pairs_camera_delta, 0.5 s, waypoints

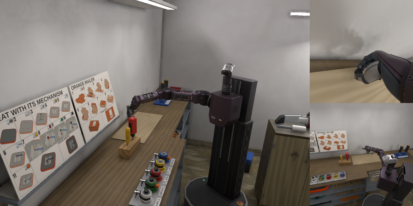R -209 120 2016, -5 95 32, -52 -30 80, 15, tips 13 27 105, 20 53 105, 5 56 105, -8 33 51, -18 33 46. Base. Camera 817, 4 -95 -32

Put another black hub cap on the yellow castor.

position x=+38 y=+16 z=-107 rotation rx=+0.3 ry=-12.6 rz=-4.7 grip=-15 thumb thumb_x=+1 thumb_y=+13 thumb_z=-4 index index_x=-1 index_y=-6 index_z=-1 middle middle_x=+0 middle_y=-8 middle_z=-3 ring ring_x=+0 ring_y=+1 ring_z=-4 little little_x=+0 little_y=+1 little_z=-3 | base forward=+0 left=+0 turn_left=+0.0
